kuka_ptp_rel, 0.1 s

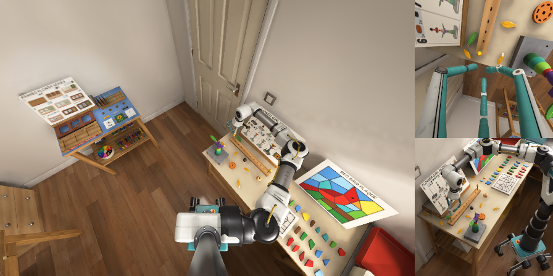R joints 89 40 -94 72 -93 75 98, 670 -204 195, 16 4 -99, -41 91 -3, 26, tips 0 -24 199, 8 5 197, -21 12 200. Torso joints 417. Base. Camera 53 -7 1155, 49 1 -87, 2 -100 0

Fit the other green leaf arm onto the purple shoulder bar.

PTP_REL {A1 -2.02, A2 1.08, A3 -0.02, A4 -1.46, A5 -0.13, A6 -4.13, A7 2.97}
GRIP(26.2)
